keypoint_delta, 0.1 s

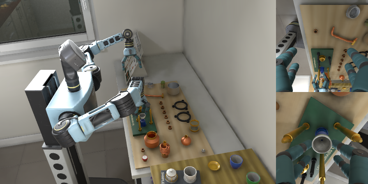R -65 1009 1222, -2 100 0, -78 -1 -63, 34, tips 19 -25 131, 19 25 132, -19 33 131, -19 -33 131. L -111 889 1575, 5 94 -34, 99 0 14, 99, tips 19 58 131, 19 -58 132, -19 -58 131, -19 58 131. Base. Camera 1110, -4 57 82, 100 8 0

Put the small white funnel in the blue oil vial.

R500500500503500503496500497t500499500i500501500m500500500r500500500 L500500500496500499505500501t500500500i500500500m500500500r500500500 B500500500
